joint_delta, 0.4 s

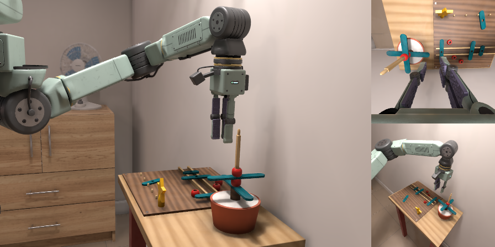R joints -30 109 75 95 70 103 107, 688 -175 180, 0 1 -100, -5 100 1, 31. Torso joints 583. Base. Camera 392 -959 353, 25 95 -18, 97 -25 3

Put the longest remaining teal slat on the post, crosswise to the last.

R433433552590564439494494
